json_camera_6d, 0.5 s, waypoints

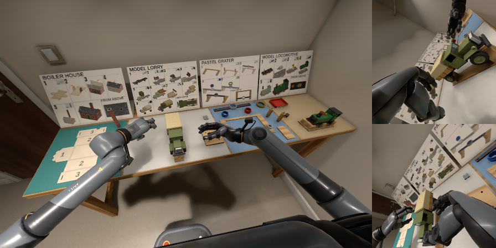R 81 42 596, -96 26 -7, -18 -44 88, 51, tips 17 13 124, 27 81 125, 6 80 125, -13 40 66. L -187 34 644, 0 14 99, -69 72 -10, 51, tips 17 -13 124, 27 -81 125, 6 -80 124, -13 -40 66. Base. Camera 609, 0 -67 -74
{"right": {"position": [0.081, 0.042, 0.596], "rotation": [-0.193, -0.861, -0.471, -0.184, -0.440, 0.879], "gripper": 0.051, "thumb": [0.017, 0.013, 0.124], "index": [0.027, 0.081, 0.125], "middle": [0.006, 0.080, 0.125], "ring": [-0.013, 0.040, 0.066]}, "left": {"position": [-0.187, 0.034, 0.644], "rotation": [0.726, 0.681, -0.093, -0.688, 0.719, -0.101], "gripper": 0.051, "thumb": [0.017, -0.013, 0.124], "index": [0.027, -0.081, 0.125], "middle": [0.006, -0.080, 0.124], "ring": [-0.013, -0.040, 0.066]}, "base": [0.000, 0.000, 0.000]}

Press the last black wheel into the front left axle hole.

{"done": true}
